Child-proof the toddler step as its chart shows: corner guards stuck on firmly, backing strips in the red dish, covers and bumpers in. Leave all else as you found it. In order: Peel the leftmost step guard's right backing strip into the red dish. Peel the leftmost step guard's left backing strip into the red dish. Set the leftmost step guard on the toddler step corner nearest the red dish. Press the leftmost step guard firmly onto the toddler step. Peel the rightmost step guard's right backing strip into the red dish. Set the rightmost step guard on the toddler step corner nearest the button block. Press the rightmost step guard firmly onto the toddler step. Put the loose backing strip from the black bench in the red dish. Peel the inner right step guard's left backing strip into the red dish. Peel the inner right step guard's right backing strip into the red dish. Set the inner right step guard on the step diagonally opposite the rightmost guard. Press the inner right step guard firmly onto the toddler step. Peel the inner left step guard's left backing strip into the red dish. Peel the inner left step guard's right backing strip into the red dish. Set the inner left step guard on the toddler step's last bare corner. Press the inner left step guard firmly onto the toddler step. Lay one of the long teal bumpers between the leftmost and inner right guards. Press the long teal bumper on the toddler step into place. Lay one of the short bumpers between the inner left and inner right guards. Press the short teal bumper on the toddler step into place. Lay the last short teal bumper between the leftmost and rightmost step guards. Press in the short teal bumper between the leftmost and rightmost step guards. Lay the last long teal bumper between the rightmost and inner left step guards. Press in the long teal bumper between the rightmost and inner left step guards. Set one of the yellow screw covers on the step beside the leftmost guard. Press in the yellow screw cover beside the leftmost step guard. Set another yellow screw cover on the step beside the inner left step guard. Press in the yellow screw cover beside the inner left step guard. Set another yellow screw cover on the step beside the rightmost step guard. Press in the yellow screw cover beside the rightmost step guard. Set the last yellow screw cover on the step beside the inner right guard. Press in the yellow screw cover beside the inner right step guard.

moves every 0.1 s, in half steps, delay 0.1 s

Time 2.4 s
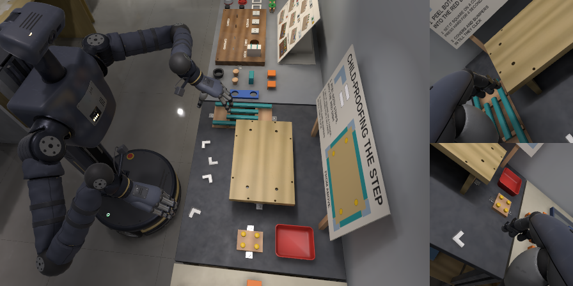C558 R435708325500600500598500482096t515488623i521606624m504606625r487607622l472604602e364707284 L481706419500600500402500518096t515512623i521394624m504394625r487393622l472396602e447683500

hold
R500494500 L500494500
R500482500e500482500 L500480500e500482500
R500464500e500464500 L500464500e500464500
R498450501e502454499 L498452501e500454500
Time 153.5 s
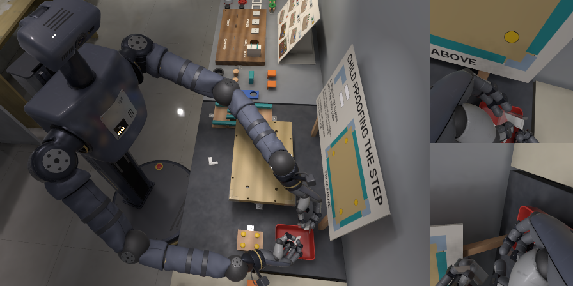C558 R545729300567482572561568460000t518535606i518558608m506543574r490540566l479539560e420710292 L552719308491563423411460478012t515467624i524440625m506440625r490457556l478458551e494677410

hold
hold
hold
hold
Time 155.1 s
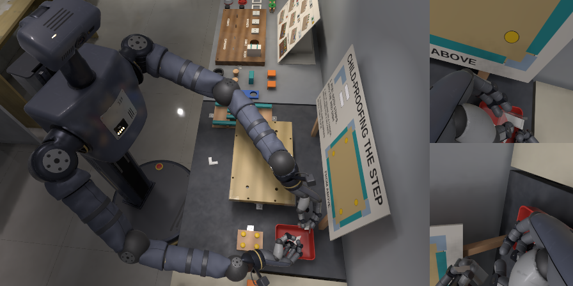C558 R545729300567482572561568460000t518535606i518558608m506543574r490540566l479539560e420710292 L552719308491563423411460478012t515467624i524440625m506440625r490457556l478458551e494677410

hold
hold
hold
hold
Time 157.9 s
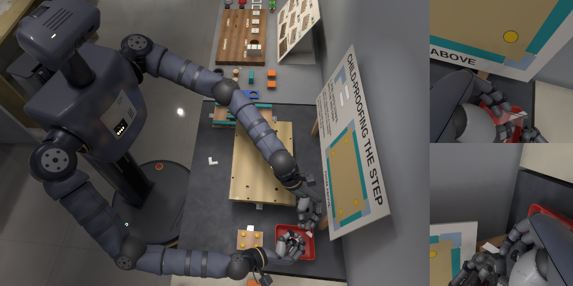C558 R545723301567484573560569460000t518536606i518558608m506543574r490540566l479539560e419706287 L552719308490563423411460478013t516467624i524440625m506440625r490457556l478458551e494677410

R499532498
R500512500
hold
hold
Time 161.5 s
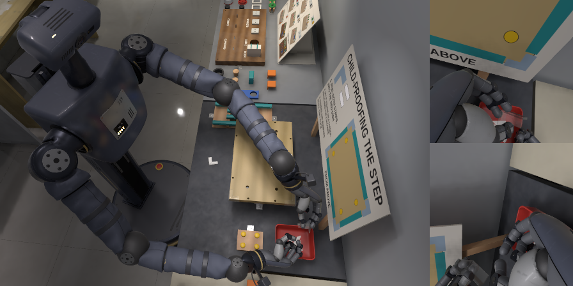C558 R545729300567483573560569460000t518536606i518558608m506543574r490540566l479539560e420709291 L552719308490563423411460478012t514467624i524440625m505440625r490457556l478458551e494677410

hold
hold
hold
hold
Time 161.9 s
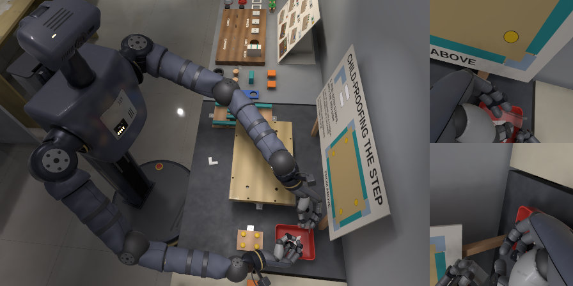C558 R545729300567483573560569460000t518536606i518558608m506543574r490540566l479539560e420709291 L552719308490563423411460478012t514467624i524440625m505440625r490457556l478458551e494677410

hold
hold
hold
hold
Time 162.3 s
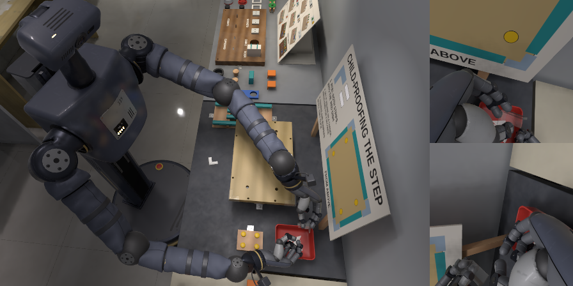C558 R545729300567483573560569460000t518536606i518558608m506543574r490540566l479539560e420709291 L552719308490563423411460478012t514467624i524440625m505440625r490457556l478458551e494677410

hold
hold
R482492497491490497500t500495500i500505500 L503490522502498499500
R466484498479478494500 L506482546506498500500
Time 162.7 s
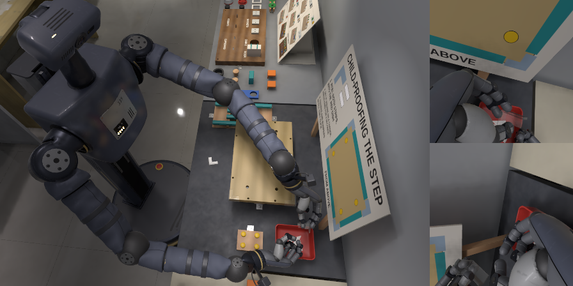C558 R545729300566484573561569461000t518536606i518558608m506543574r490540566l479539560e420709291 L552719308490563423411460478012t514467624i524440625m505440625r490457556l478458551e494677410

R457476509465464488500 L512478580515498500500e527480567
R454468529454450481500i499501500 L513478603523498501500e526472578
R455464539451442475500 L518482620528496502500e523472581
R459466544452442473500 L517488622530496501500e517474576
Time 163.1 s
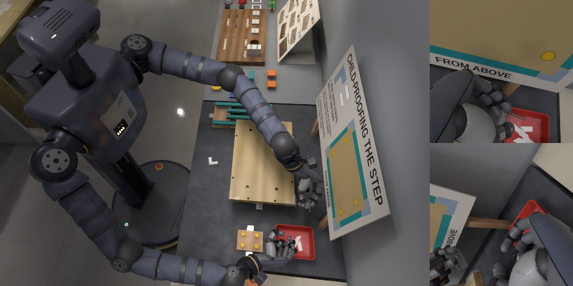C558 R535724304541501591579551464007t518531606i518563608m506543574r490540566l479539560e417707286 L555715327492572431412463471012t514467624i524440625m505440625r490457556l478458551e499673423

R460470548453442470500 L512492622532494503500e512472572
R461472550455440468500 L510492622534494502500
R461476552456438465500 L510492622535494504500
R463478555460438464500 L508494623533494505500
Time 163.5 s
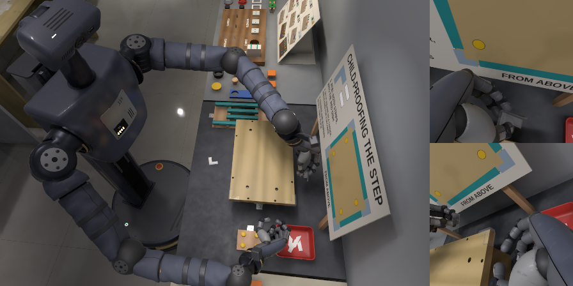C558 R525719315503529596597523490007t518531606i518563608m506543574r490540566l479539560e420702284 L558714353494586449414470459012t514467624i524440625m505440625r490457556l478458551e502668438

R463480557462438464500 L504494622533492506500
R461482558465438461500e526476504 L502494623533492506500e498474555
R459486559467438460500e525478507 L500494621532492509500e495472552
R460488560469438459500e526482511 L498496622532492509500e492478550
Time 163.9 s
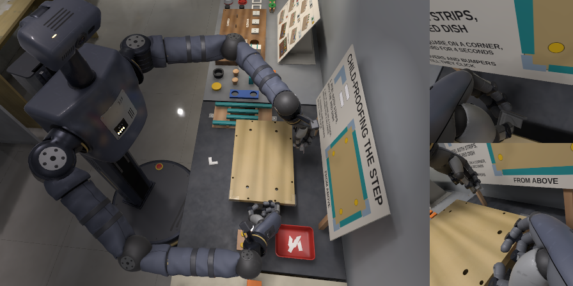C558 R516717326475557578595498532007t518531606i518563608m506543574r490540566l479539560e426697285 L559713380492595470417477448012t514467624i524440625m505440625r490457556l478458551e501663451

R461490562473436460500e528484516 L493502619533492511500i498512495m501508496e491486547
R460496560475434460500 L492510611531490511500e490494541
R460496560477434459500 L492522582523492508500e492498530
R458500561479432460500 L494530550514496506500
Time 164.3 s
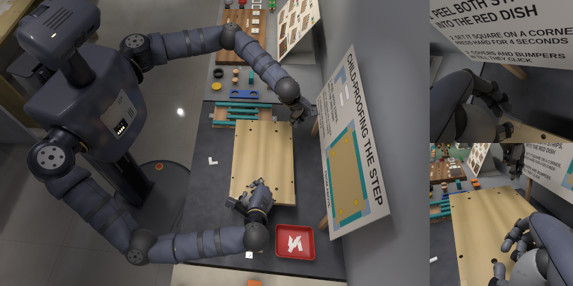C558 R506716339465582545561483578007t518531606i518563608m506543574r490540566l479539560e433693289 L557715407486599492423484438012t514467624i524441624m507440625r490457556l478458551e499660462

R458502561482432462500 L496520522
R458504561484430463500 L500506506
R456510562487430464500 L500502500502500499500
R454510562489428464500e519492528
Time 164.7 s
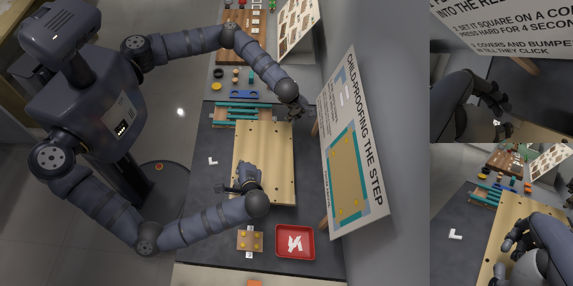C558 R497718352474595518510484598007t518531606i518563608m506543574r490540566l479539560e438693295 L556718410485599495424485437012t514467624i524441624m507440625r490457556l478458551e499661463

R456514560491428465500e521482521
R456518560493426469500e523478520
R456522560494426473500e525482526 Lt504482494m499508497
R456522560496424474500e526478530
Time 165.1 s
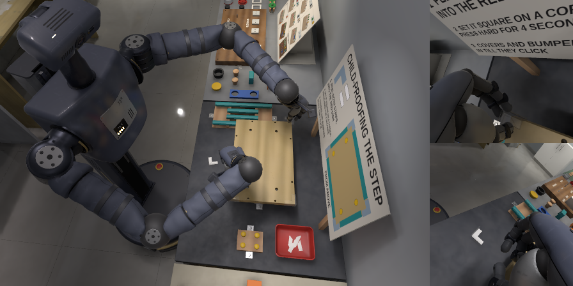C558 R489721362491599504461493592007t518531606i518563608m506543574r490540566l479539560e441690298 L556718410485599496424486437012t514467624i524441624m507440625r490457556l478458551e499661463

R456528560497424476500e526484536
R456532560497422478500e527484542
R457538557499422482500e527484546
R457542559500422485500e529476552
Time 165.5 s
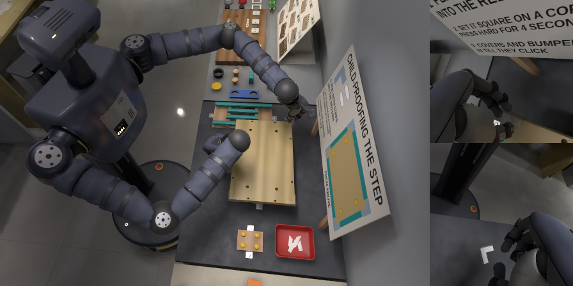C558 R480727375507600501417506556007t518531606i518563608m506543574r490540566l479539560e447686306 L556718410485599496424486437012t515467624i524441624m506440625r490457556l478458551e499661463

R459550559499422490500e531470560
R463554555498426492500e524482566
R471554542499442496500
R480546529499460498500
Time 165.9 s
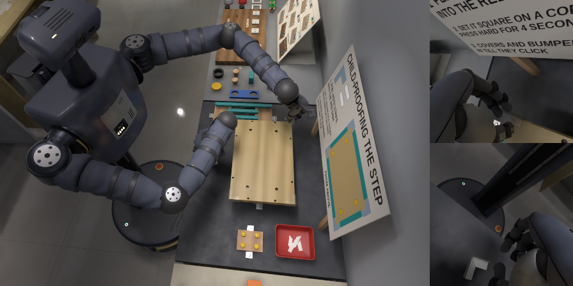C558 R472738387513599505401513504007t518531606i518563608m506543574r490540566l479539560e453682318 L556718410485599496424485437012t515467624i524441624m506440625r490457556l478458551e499661463

R490528514500480500500
hold
R499500498
hold
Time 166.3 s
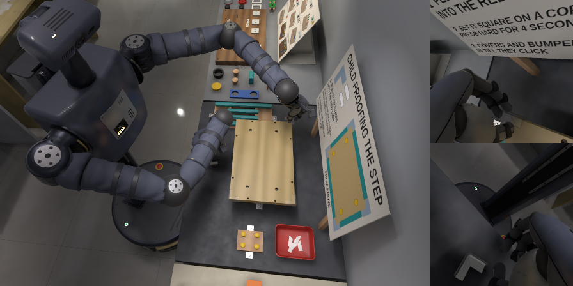C558 R471743390513599507401513491007t518531606i518563608m506543574r490540566l479539560e453684325 L556718410485599496424486437012t515467624i524441624m506440625r490457556l478458551e499661463

hold
hold
L500498500
hold
hold
L498498501
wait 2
L500514500504498505500
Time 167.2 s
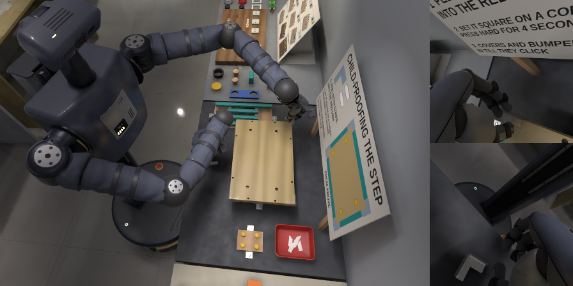C558 R470743389513599507401513491007t518531606i518563608m506543574r490540566l479539560e453684324 L556718410485599496424485437012t515467624i524441624m506440625r490457556l478458551e499660463

L498528501507496508500
L494526495506498506500
L491514492t503486496i497509497m500506497
L492504494499500502500t501495499i499503499m500502499
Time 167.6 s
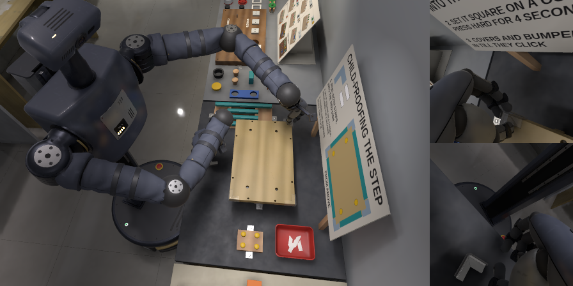C558 R471743389512599507401513491007t518531606i518563608m506543574r490540566l479539560e453684324 L556722410481598499425484435012t515467624i524441624m506440625r490457556l478458551e500662460

L495502497497500505500t500501500i500499500m500499500
L496504499496500507500t500503500i500499500m500499500
L496504499494500508500t500504500i500498500m500498500
L497504497492500509500t500505500i500497500m500497500
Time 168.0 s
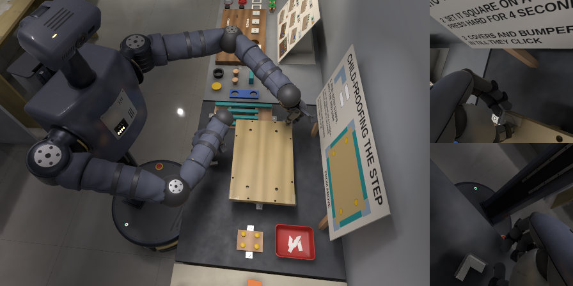C558 R471743390512599507401513491007t518531606i518563608m506543574r490540566l479539560e453684324 L555722409478598497426481436016t515468624i525438625m506438626r490457556l478458551e500662460

L497504497490500509500t500506500i499495499m500494499r500502504l500501502
L497504497489500512500t500504500i499495500m500495499r500501503l501502505
L498504499490500514500i499496500m500496499r500502507l500501504
Li499497500r500500504
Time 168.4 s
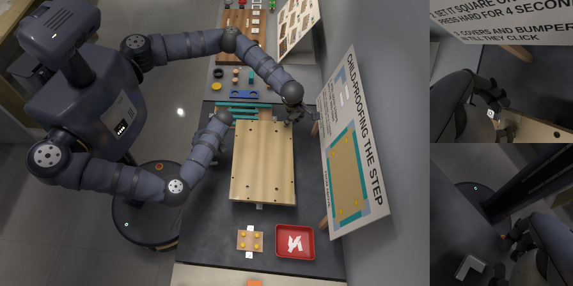C558 R470743390513599507401513491007t518531606i518563608m506543574r490540566l479539560e453684324 L554723408470595490428470437029t515474624i524431625m506431625r490458559l478460554e500664460

Lr500501503l500500502
L498500499r500500502
Lm500501500r500500502l501500502
Li499501500r500500502
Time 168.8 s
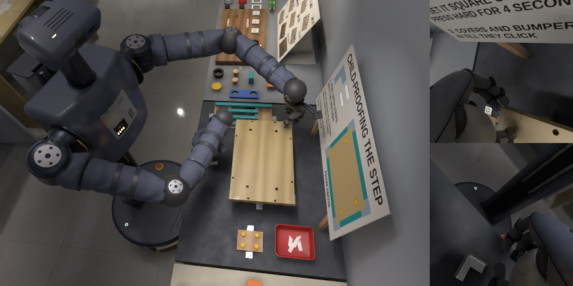C558 R470743389513599507401513491007t518531606i518563608m506543574r490540566l479539560e453684324 L554724408468594488428468438031t514475624i524428625m506429625r490459564l478460557e500664460

L500500500499500502500i499502501m500502501r500500502l501500502
Lm500503501
L499500498500500500500i500503500r500501501
L502502499t501504500i500498500m500497500l500501501
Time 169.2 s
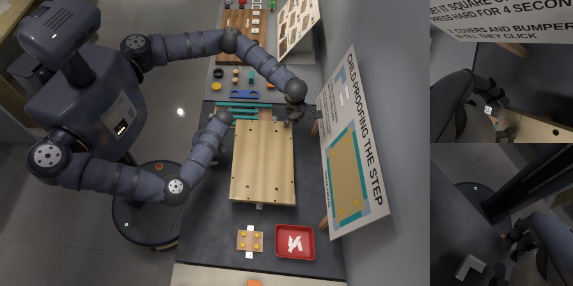C558 R471743390512599507401513491007t518531606i518563608m506543574r490540566l479539560e453684324 L554723408467594488429467438030t514475624i523429626m506431626r490459566l479460559e500664460

L505502503i500497500
L504494507501500496500i500496500m500496499
L500482513503502489500i500499500
L503476518506502479500t500495499i500504499m500503499
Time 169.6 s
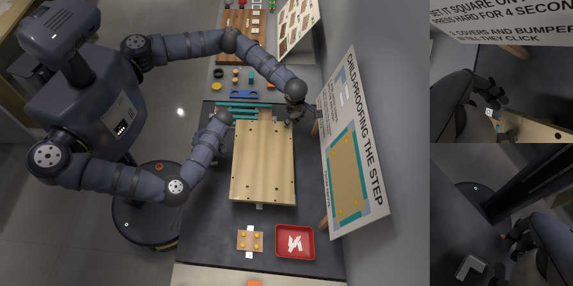C558 R471743389512599507401513491007t518531606i518563608m506543574r490540566l479539560e453684324 L555723409469594489428469438037t515478624i523426626m506427625r490460566l478461560e499664460

L515480523507502469500t501479495i499512497m500511497r500500498l501500498
L521488521506502467500t500497500i500505500m500504500r500500501l501500500
L517500516506502473500t501491498i500505499m500504499r500500499l501500499
L511506507505500484500t502480493i499511498m499510497r500499498l500499498
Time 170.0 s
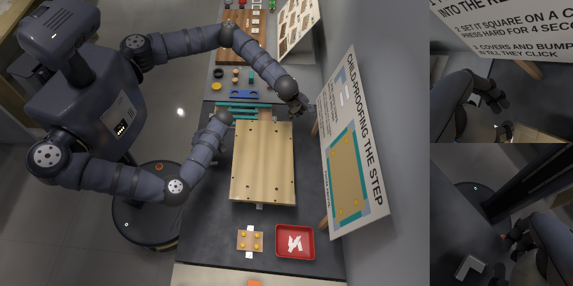C558 R470743390513599507401513491007t518531606i518563608m506543574r490540566l479539560e453684324 L559719414490599494422488438019t516468623i523434625m506434624r490460566l479461559e498662467

L503504503502500493500t499506502i501498501m500499502r500500501l500500501
L500500500m500496502r500500501l500500501
Li501492502r500500502
hold
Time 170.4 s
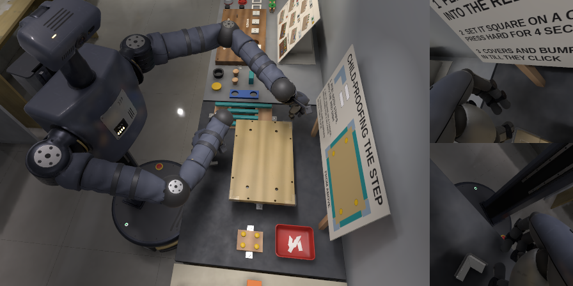C558 R470743389513599507401513491007t518531606i518563608m506543574r490540566l479539560e453684324 L560720414495600495421493439022t515470624i524433625m506434625r490460566l479461559e497663468

L500502500t500502500
hold
L500504500
L499506498
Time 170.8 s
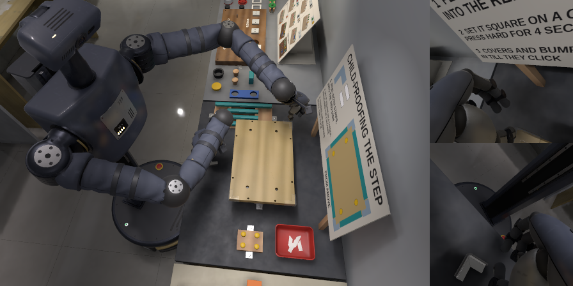C558 R470743389513599507401513491007t518531606i518563608m506543574r490540566l479539560e453684324 L560721414495600495421493438027t515474624i524432625m506432625r490460566l479461559e497663468

L498508499
L498508499
L498510499
Lt501501500
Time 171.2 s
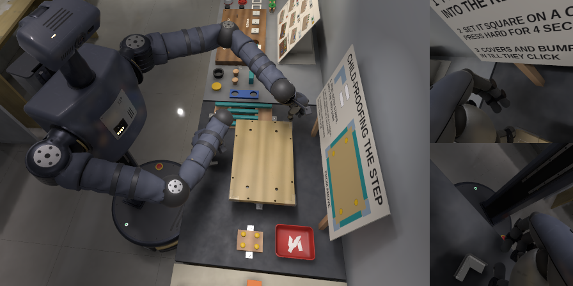C558 R470743389513599507401513491007t518531606i518563608m506543574r490540566l479539560e453684324 L560721414495600495421493439026t515473624i524432625m506432625r490460566l479461559e497663468

hold
Lt501502501
hold
L498514501t501503501
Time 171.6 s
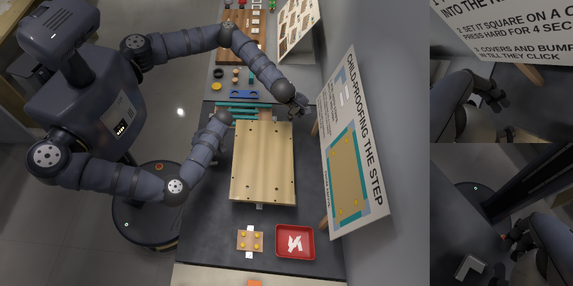C558 R470743390513599507401513491007t518531606i518563608m506543574r490540566l479539560e453684324 L560721414495600495421493439026t514473624i524432625m506432625r490460566l479461559e497663468

L498524499
L498536499
L496544499t502504501
L496550499
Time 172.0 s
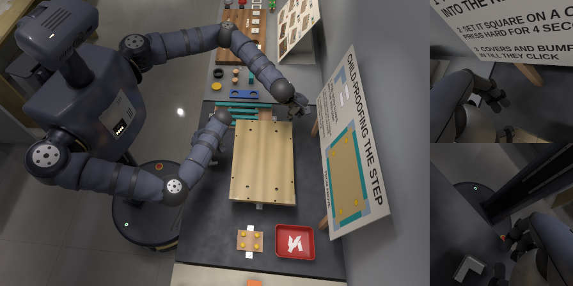C558 R470743390513599507401514491007t518531606i518563608m506543574r490540566l479539560e453684324 L559721414496600494421493439025t514472623i524432625m506432625r490460566l479461559e497664468

L498550501505500503500t503506502
Lt503508503
hold
Lt504509503
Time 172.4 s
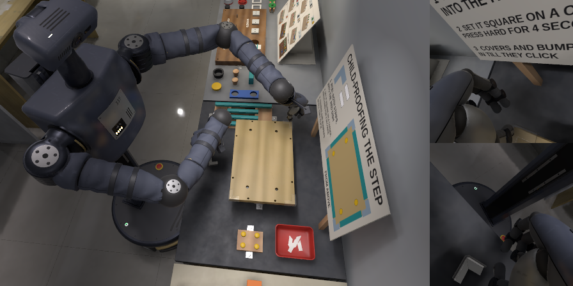C558 R469743390513599507401514491007t518531606i518563608m506543574r490540566l479539560e453684324 L559722414495600493421492439024t514471623i524432625m506432625r490460566l479461559e497664468

L498552501t504510503
L498556501
Lt505511503
L498558501t505512503
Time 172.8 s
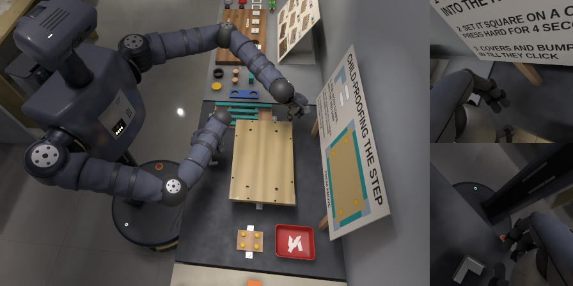C558 R469743390513599507401514491007t518531606i518563608m506543574r490540566l479539560e453684324 L559722414496600493421492439024t514471623i524432625m506432625r490460566l479461559e497664468

Lt505513504
Lt506513504
Lt506514504
Rt500499501i500502502
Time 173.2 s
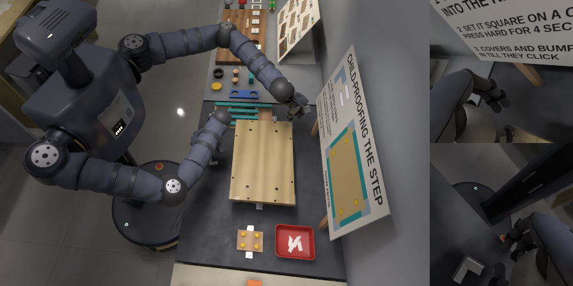C558 R469743390513599507401514491007t518531606i518563608m506543574r490540566l479539560e453684324 L559721414496600493421492439024t514471624i524432625m506432625r490460566l479461559e497664468

Rt500492509i498510511 Lt506515502
Rt501478517i497525517
Rt499464516i498534514 Lt507515502
Rt500467508i500528505 Lt507515502
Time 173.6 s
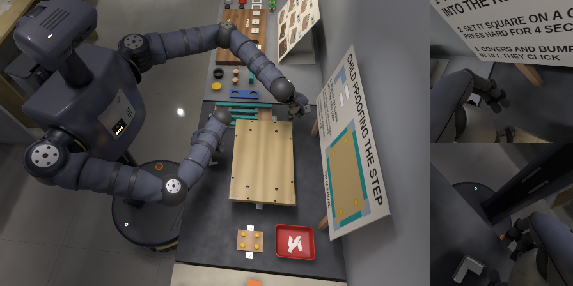C558 R469743390513599507401514491030t518517620i515581623m506543574r490540566l479539560e453684324 L560721414495600492422492439026t514472624i524432625m506432625r490460566l479461559e497664468

Rt498478500i501518498 Lt507515502
Rt498490498
Lt507516502
hold
Rt499511501i499494500
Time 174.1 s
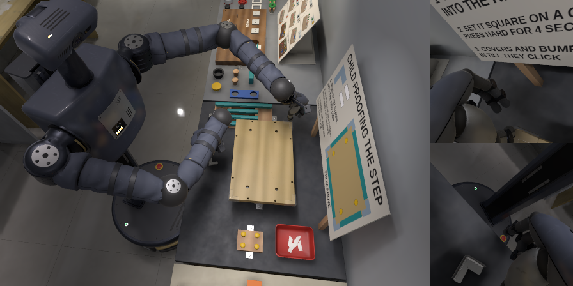C558 R469743390513599507401514491070t515488623i515602625m506543574r490540566l479539560e453684324 L560721414495600492422492439026t514473624i524432625m506432625r490460566l479461559e497664468

Rt500517502i500488501 Lt508516503
Rt500516501
Rt500512500i500489500
Rt500511500i500490500
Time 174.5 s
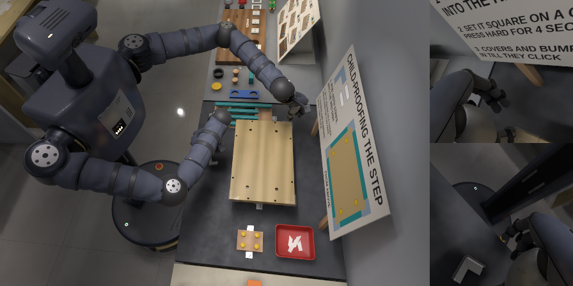C558 R469743390513599507401514491046t515506625i515590626m506543574r490540566l479539560e453684324 L560721414495600492422492439026t515473624i524432625m506432625r490460566l479461559e497664468

Rt500513500i500490500
Rt500512500i500490500
Rt500510500i500489500
Rt500508500i500488500 Lt508516502
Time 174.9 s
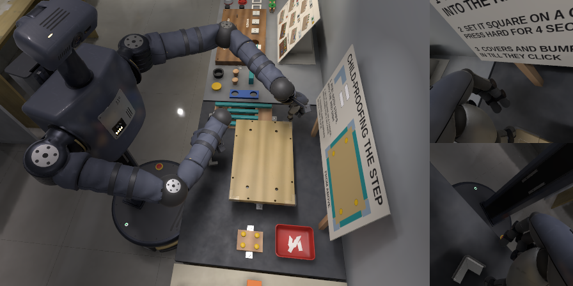C558 R469743390513599507401514491028t515518625i515578626m506543574r490540566l479539560e453684324 L560721414495600492422492439026t515473624i524432625m506432625r490460566l479461559e497664468

Rt500509500i500487500
Rt500509500i500493500
Rt500504500i500494500
Ri500497499
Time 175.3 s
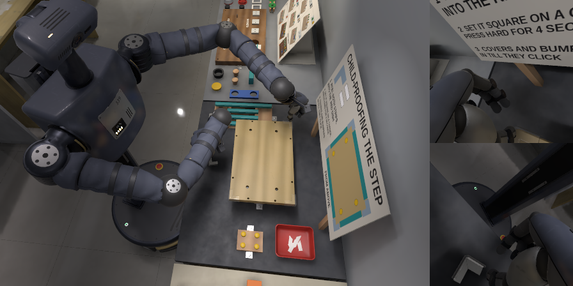C558 R469743390513599507401514491011t515528625i515565626m506543574r490540566l479539560e453684324 L560721414495600492422492439027t515474624i524432625m506432625r490460566l479461559e497664468

Rt500507498i501489497m500500499r500500499l500500499 Lt508515502
Rt500502500i500499500m499500500r499500500l501500500
Rm499500500l501500500
Rm500500501l500500501
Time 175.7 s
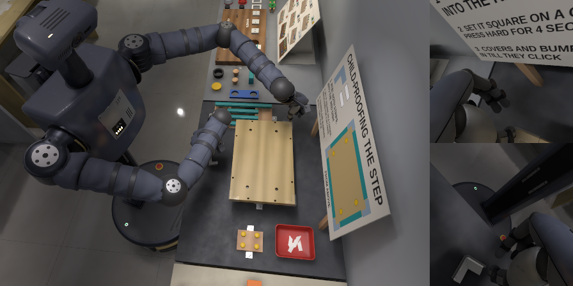C558 R469743390513599507401514491005t515532624i516560625m506543574r490540566l479539559e453684324 L560721414495600492422492439027t515474624i524432625m506432625r490460566l479461559e497664468

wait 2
Rr501500500
hold
R510506499
R514508498
R516508497
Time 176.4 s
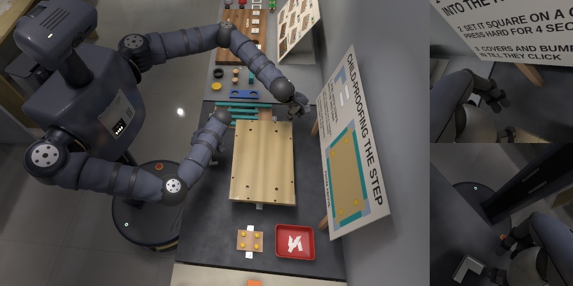C558 R470743390513599507401514491008t515530625i516562626m506543575r490540566l479539560e453684324 L560721414495600492422492439027t515474624i524432625m506432625r490460566l479461559e497664468

hold
Lt508514502
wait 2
R508528498500500500500
R507550496
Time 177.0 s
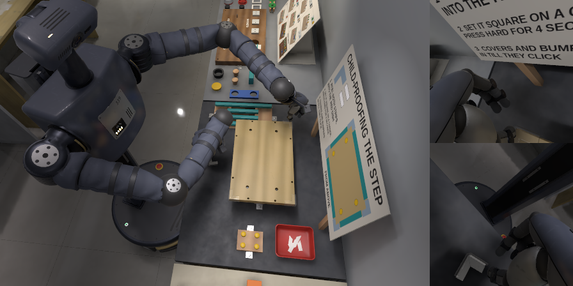C558 R471743390513599507401514491008t515530625i516562626m506543575r490540566l479539560e453684325 L560722414495600493422492439027t515474623i524432625m506432625r490460566l479461559e497664468

R507552496
R510540497
R508526500
hold
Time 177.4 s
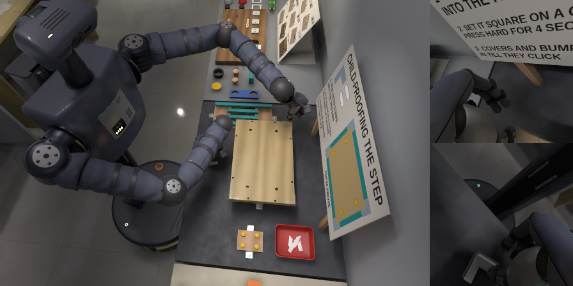C558 R471752389514599506401514491008t515530625i516562626m506543575r490540566l479539560e451688326 L560722414495600493422492439027t515473623i524432625m506432625r490460566l479461559e497664468

Lt508513503
Rt500505500i500495500
Rt500506500i501494500
Rt500506500i501493500
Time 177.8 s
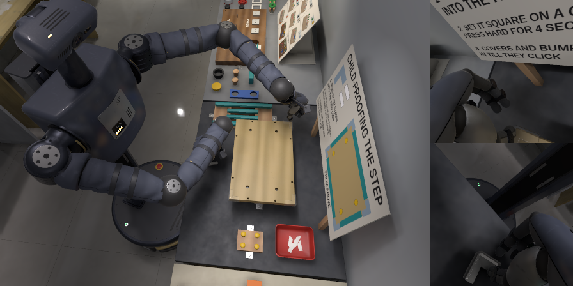C558 R470753389514599506401514491005t515533625i515560626m506543575r490540566l479539560e451689326 L559722414495600493421492439026t515473623i524432625m506432625r490460566l479461559e497664468

Rt500506500i501493500
Rt500505500i501494500
Rt500506500
Rt500503498i500495498m500500499
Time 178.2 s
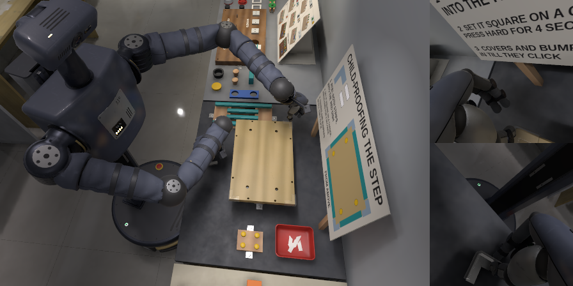C558 R470753389514599506401514491000t515538625i517554626m506543575r490540566l479539560e451689326 L559722414495600493421492439026t515473623i524432625m506432625r490460566l479461559e497664468

Rt501507497i501491497m500500497r500500498l500500498
Rt501507497i501490497r500500497l501500497
Rt501509497m500500497
Rm500500497r500500497l501501497
